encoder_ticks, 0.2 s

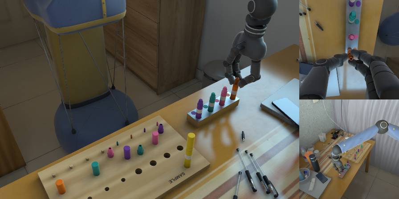R joints 110 -11 -122 60 -69 37 -21, 864 225 116, -5 -1 -100, -100 -4 5, 2, tips 0 -14 177, 15 13 177, -15 8 177. Torso joints 551. Base. Camera 1369 -461 686, -65 42 -64, 54 84 0
3300,1918,659,2731,1258,2470,1814,2,0,-14,177,15,13,177,-15,8,177,551,0,0,2048

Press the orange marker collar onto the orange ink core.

3300,1918,660,2733,1258,2467,1816,16,0,-23,177,15,22,177,-15,20,177,551,0,0,2048
